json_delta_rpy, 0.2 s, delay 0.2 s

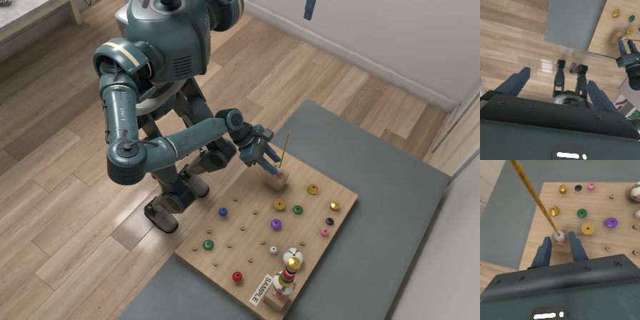R 500 -100 134, 66 25 -71, 35 -94 -1, 34. L 392 214 456, 0 0 -100, 0 -100 0, 110. Base. Camera 741 -745 1118, -28 50 -82, 82 57 7

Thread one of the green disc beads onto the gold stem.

{"right": {"position": {"x": 25.7, "y": -22.2, "z": 4.0}, "rotation": {"roll": -0.1, "pitch": -0.1, "yaw": 6.4}, "grip": 0.39}}
